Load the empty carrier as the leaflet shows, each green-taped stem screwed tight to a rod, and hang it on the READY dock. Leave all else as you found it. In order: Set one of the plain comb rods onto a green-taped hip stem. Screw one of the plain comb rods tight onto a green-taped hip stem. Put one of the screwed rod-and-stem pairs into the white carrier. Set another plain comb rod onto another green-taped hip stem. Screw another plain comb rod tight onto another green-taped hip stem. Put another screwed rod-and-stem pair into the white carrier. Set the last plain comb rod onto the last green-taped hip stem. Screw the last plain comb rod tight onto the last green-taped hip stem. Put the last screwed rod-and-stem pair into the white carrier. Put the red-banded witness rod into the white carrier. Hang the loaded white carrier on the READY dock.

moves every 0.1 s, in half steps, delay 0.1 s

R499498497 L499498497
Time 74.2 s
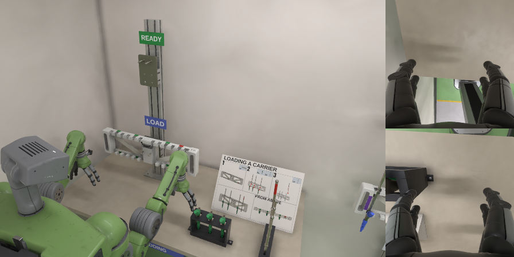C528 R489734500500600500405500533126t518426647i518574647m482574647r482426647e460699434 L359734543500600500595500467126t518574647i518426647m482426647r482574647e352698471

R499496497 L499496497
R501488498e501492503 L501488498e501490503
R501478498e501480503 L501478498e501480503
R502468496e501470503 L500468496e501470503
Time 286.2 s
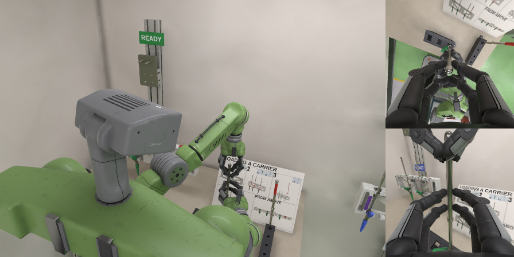C528 R542685472485499599599499515007t518488647i518512647m482512647r482488647e517710344 L542663469500600500600500497006t519509646i518487647m482494646r482506645e484629425

Rt500514493i500478489m500479489r500520490 Li500499500m500499500r500501500
Ri500480490m500480491r500519491 Lt500502500i500498500m500498500r500502500
Rm500481491 L496498498t500502500i500498500m500498500r500502500
Rt500513494 Lt500506500i500495500m500493500r500507500
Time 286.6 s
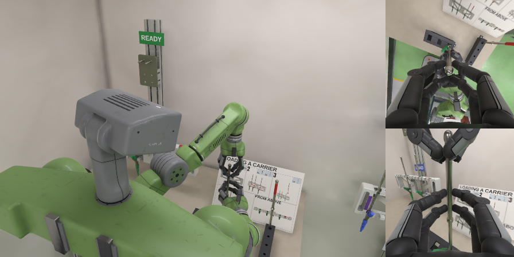C528 R542685472485499599599499515005t518489646i518511646m482510646r482489646e517710345 L542663469500600500600500497011t519512647i518485647m482492646r482508646e484629425

Lm500492500r500508500
Li500498500r500508501
Lm500495501
hold
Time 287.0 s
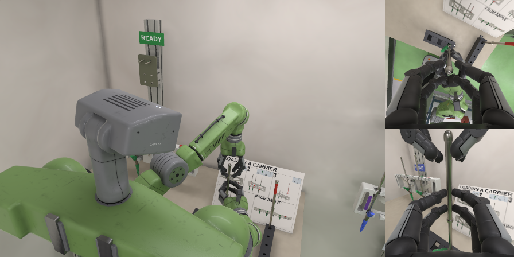C528 R542685472485499599599499515005t518489646i518511646m482511646r482489646e517710345 L542663469500600500600500497019t519517647i518481647m482485646r482516646e484629425

hold
L496498498500496500500
L501498498500470500500t500501500
L504500500500438500500
L510500502500410500500
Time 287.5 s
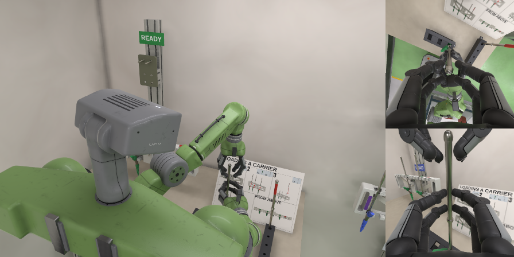C528 R542685472485499599599499515005t518489646i518511646m482511646r482489646e517710345 L542663469500600500599500512019t519517647i518482647m482483647r482517647e485627425

L511500505500394500500e510482506
Re502498501 L511496509500388500500e511490509
Re501502503 L508498512500386500500e512494512
R496500498 L505498515500384500500e508496512
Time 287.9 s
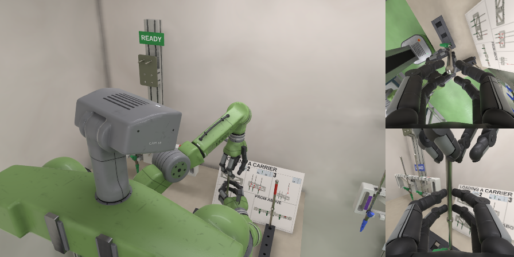C528 R542685472485499599599499515005t518489646i518511646m482510646r482489646e517709344 L545663470500600500571501571020t519518647i518482647m482483647r482517647e486624426

Re500498500 L500500515501384498500e504492510
Re501500503 L498498516503384499500e502492512
Re501504503 L494500515500384500500e502494512
L490498513500386500500e500496511
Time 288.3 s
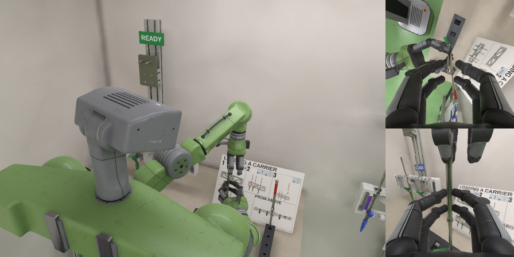C528 R542685472485499599599499515005t518489646i518511646m482511646r482489646e517710344 L546663474500600500482500598020t519518647i518482647m482483647r482517647e487622429

L486498512500386500500e496500509
L485498511500386500500e491504507
L482498508500386500500e490506504
L479500504500384500500e490508504
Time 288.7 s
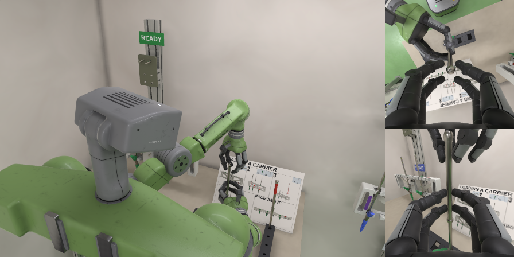C528 R542685472485499599599499515005t518489646i518511646m482511646r482489646e517710344 L544663477500600500421500561020t519518647i518482647m482483647r482517647e487622430

Re500492500 L478500502500384500500e488508502
L479498498500386500500e489510500
L479498493500384500500e488506497
Re502498501 L479502489499384502500e489510495
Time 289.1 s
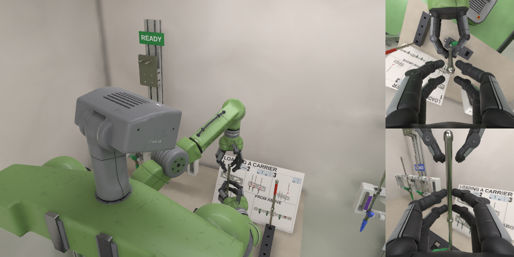C528 R542685472485499599599499515005t518489646i518511646m482511646r482489646e517710345 L540663477500600500404500471020t519518647i518482647m482483647r482517647e483625429

L484496487500384500500e492508494
L487498484500386500500
L488500482500386500500
L492498482500384500500
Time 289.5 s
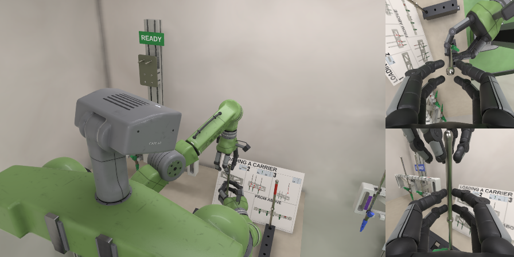C528 R542685472485499599599499515005t518489646i518511646m482511646r482489646e517710344 L538663475500600500450500414020t519518647i518482647m482483647r482517647e482625427

L495500481499384502500
L499500482499386502500
L502498484500388500500
L504498484501400498500
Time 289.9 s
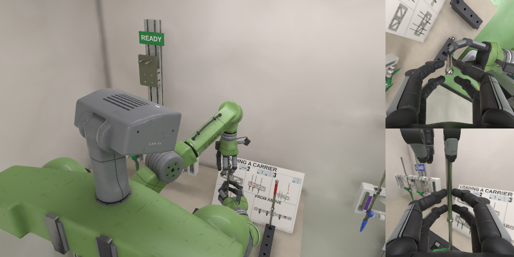C528 R542685472485499599599499515005t518489646i518511646m482511646r482489646e517710344 L538663471500600500541500409020t519518647i518482647m482483647r482517647e481625425

L505498489500420500500
L500500494500454500500
L499498497
hold
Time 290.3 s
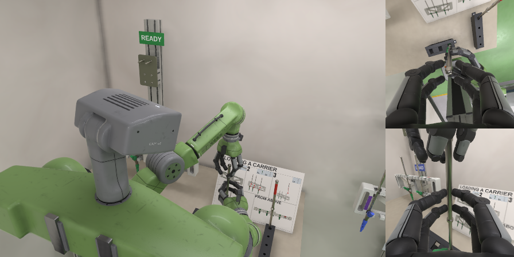C528 R542685472485499599599499515005t518489646i518511646m482511646r482489646e517710344 L539663469500600500578500437020t519518647i518482647m482483647r482517647e481625424

hold
L495500496t500497500i500504500m500503500r500497500
L493500495t500495500i500506500m500505500r500495500
Lt500495500i500506500m500505500r500495500
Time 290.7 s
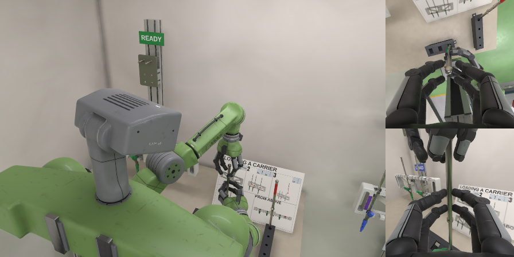C528 R542685472485499599599499515005t518489646i518511646m482511646r482489646e517710344 L539663469500600500578500438017t519516647i518483647m482484647r482516647e481625424

Lt500495500i500506500m500505500r500495500
Lt500495500i500502499m500505500r500495500
Rt500510496i500485494m500485494r500515494 Lt500495500i500501499m500505500r500495500
Rt500503499i500495498m500495498r500505498 Lt499500500m500506500r500495500
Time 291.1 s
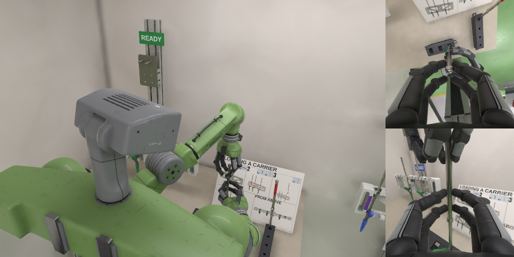C528 R542685472485499599599499515005t518489646i518511646m482511646r482489646e517710344 L539663469500600500578500438008t519511647i518487647m482490647r482510647e481625424

Rt500499500i500501500m500501500r500499500 Lt500498499i500503499m500503499
Rt500499500i500501500m500501500r500499500 Lt500495498i500510497m500506497r500494497
Rt500498500i500501500m500502500r500498500 Lt500490496i500516494m500511494r500489494
Rt500498500i500502500m500502500r500498500 Lt500487494i500519492m500515492r500485492
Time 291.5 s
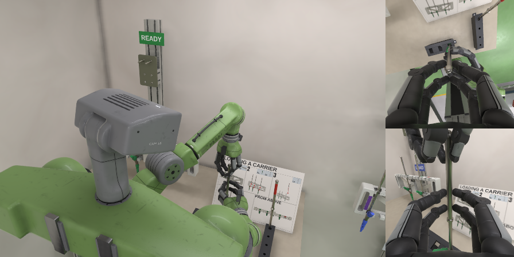C528 R542685472485499599599499515009t518488646i518513647m482512647r482487646e517710344 L539663469500600500578500438007t519510647i518487647m482493646r482507647e481625424

Rt500496500i500504500m500504500r500496500
Rt500498500m500503500r500497500 Lt500487494
Rt500498500m500503500
Rt500499500r500499500
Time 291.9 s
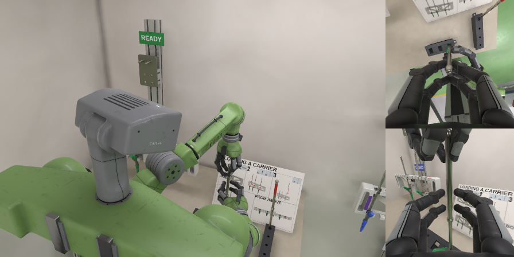C528 R542685472485499599599499515016t518484646i518516647m482516647r482484646e517710344 L539663469500600500578500438005t519509647i518488647m482494645r482505646e481625423

Ri500501500r500499500
Rt500499500
L496498498498504499500
L493498501498530499500
L489498506500562500500
L487500510501588498500
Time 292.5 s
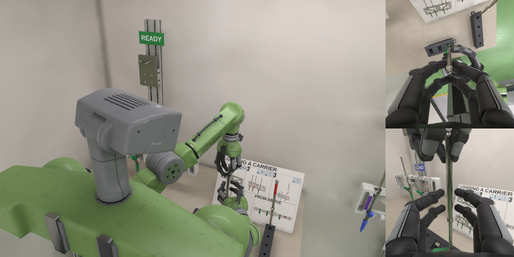C528 R542685472485499599599499515018t518483646i518517647m482517647r482483646e517710344 L538663470500600499568500427005t519509647i518488647m482494645r482505646e481626424

L488498512501606498500
L491498516500614500500
L495498517500614500500
L498498514500614500500
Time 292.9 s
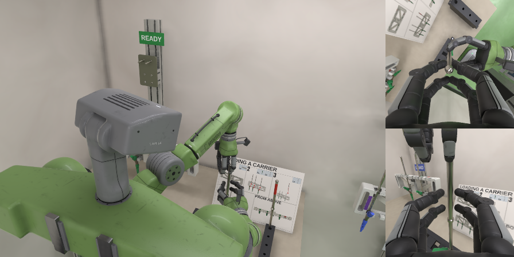C528 R542685472485499599599499515018t518483646i518517647m482517647r482483646e517710344 L537664473500600499497499400005t519509647i518488647m482494645r482505646e482628427

L503500514501616498500
L505498513501614498500
L507498509501614498500
L510498506500614500500
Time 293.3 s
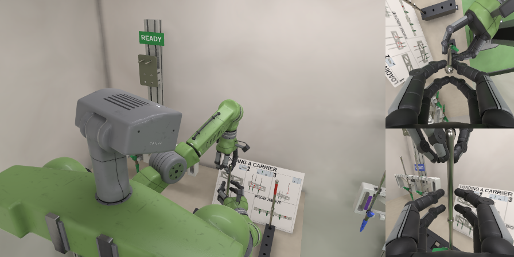C528 R542685472485499599599499515018t518483646i518517647m482517647r482483646e517710344 L538664476500600500430500428005t519509647i518488647m482494645r482505646e483629429

L512498503500616500500
L513498499501616498500e511488505
Re501496503 L512498496501616498500e507482499
Re501500503 L511498494501616498500e507484499
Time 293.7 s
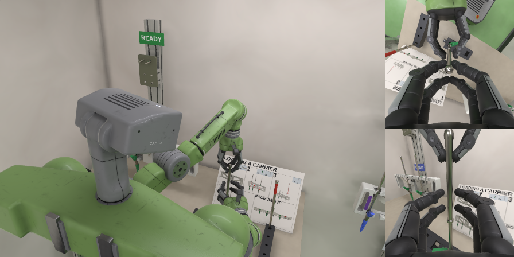C528 R542685472485499599599499515018t518483646i518517647m482517647r482483646e517709344 L542664477500600499401500515005t519509647i518488647m482494645r482505646e486626430

Re501504503 L510498491501616498500e509494499
L507498488501616498500e508500497
L504498484500616500500e505502493
L501498481500616500500e503504493
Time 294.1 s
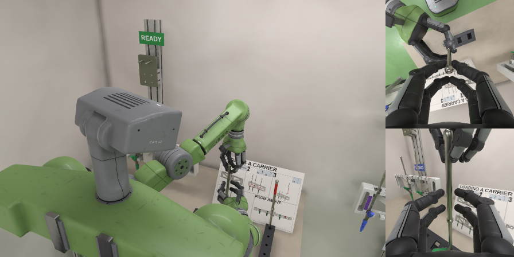C528 R542685472485499599599499515018t518483646i518517647m482517647r482483646e517709344 L545664476500600500446501584005t519509647i518488647m482494645r482505646e488625430

L499498480501616498500e501504492
R496498498e501496503 L495498481501614498500e499508491
L491498481500614500500e497510492
L488500482500614500500e495506491
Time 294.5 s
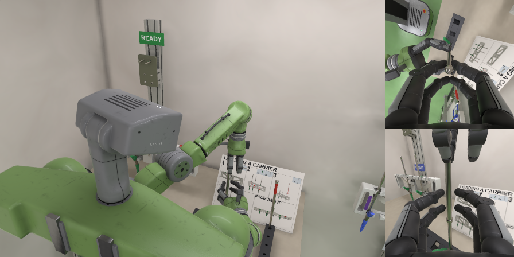C528 R542685472485499599599499515018t518483646i518517647m482517647r482483646e517709344 L546664472500600500528500596005t519509647i518488647m482494645r482505646e487627427

L485500485500616500500
L482498486500616500500
L480498490500612500500
L482498492500598500500
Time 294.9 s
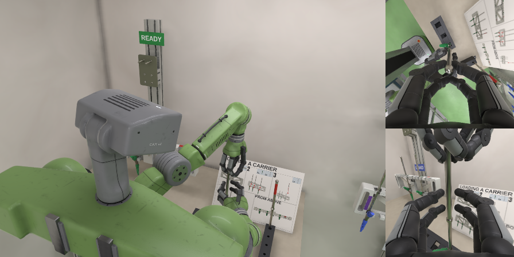C528 R542685472485499599599499515018t518483646i518517647m482517647r482483646e517710345 L544664469500600500590500543005t519509647i518488647m482494645r482505646e485629425

L483498495500578500500
L488498497500546500500
hold
hold
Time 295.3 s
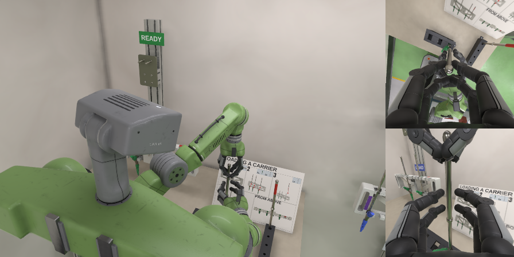C528 R542685472485499599599499515018t518483646i518517647m482517647r482483646e517710344 L541664469500600500600500497005t519509647i518488647m482494645r482505646e484629425

hold
R496498498t500505500i500494500m500495500r500505500
hold
Rt500505500i500494500m500495500
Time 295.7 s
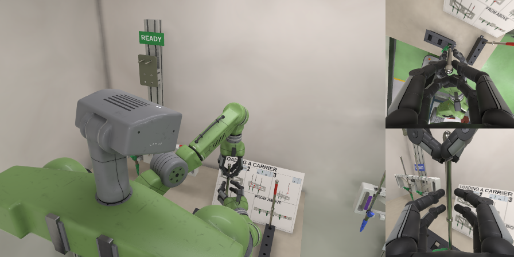C528 R542685472485499599599499515014t518485647i518515647m482515647r482485647e517710344 L541664469500600500600500497005t519509647i518488647m482494645r482505646e484629425

Rt500505500i500494500m500494500r500505500
R496498498t500499500i500494500m500495500r500501500
Rt500501499i500497498m500498499r500502499 Lt500491496i499514494m500511495r500489495
Rt500507497i500490495m500492496r500509496 Lt500497499i500505499m500504499r500496499
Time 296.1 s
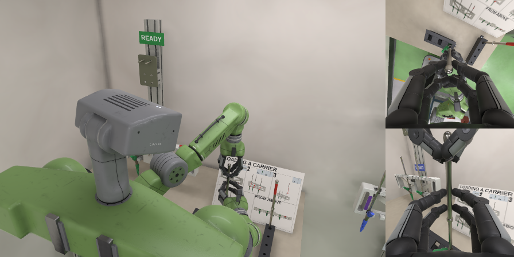C528 R542685472485499599599499515008t518487647i518511648m482511648r482487647e517710344 L541664469500600500600500497005t519509647i518488647m482494645r482505646e484629425

Rt500513495i500484492m500485493r500517493 Lt500501500i500499500m500499500r500501500
Rt500515493i500479489m500481490r500521490 Lt500501500i500499500m500499500r500501500
Rt500514494i500479490 Lt500502499i500498499m500498499r500502499
Rm500481490r500519491 Lt500502500i500498500m500498500r500502500
Rm500481491 Lt500506500i500495500m500493500r500507500
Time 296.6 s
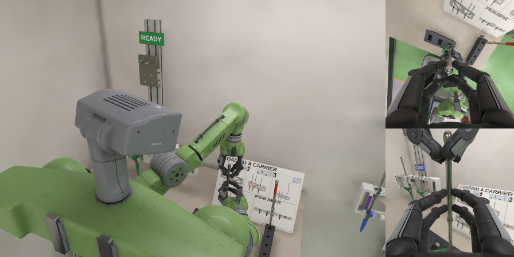C528 R541685472485499599599499515005t518489646i518510647m482510646r482489646e517710344 L541664469500600500600500497010t519512647i518485647m482492646r482508646e484629425

Li500495500m500492501r500509501
Li500498500m500493501
Lm500495501
Lr500502500
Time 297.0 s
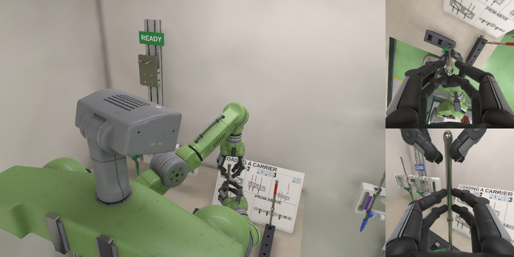C528 R542685472485499599599499515005t518489646i518510647m482510646r482489646e517710344 L541664469500600500600500497020t519517647i518481647m482485646r482515646e484629425

hold
L496500498500496500500
L501500498500470500500
L504498500500438500500
